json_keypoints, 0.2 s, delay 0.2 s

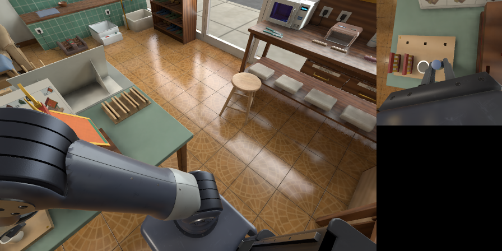R 432 424 98, 50 17 -85, 33 -94 0, 23. Base. Camera -6 102 684, 43 -43 -79, -70 -71 0
{"arm": {"points": [371.8, 403.2, 200.1, 424.7, 443.9, 98.1, 438.8, 403.7, 98.2]}, "base": [0.0, 0.0, 0.000]}

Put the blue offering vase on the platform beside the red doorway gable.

{"arm": {"points": [353.7, 367.6, 213.5, 411.1, 396.0, 111.5, 417.2, 376.8, 111.6]}, "base": [0.0, -0.2, 0.000]}
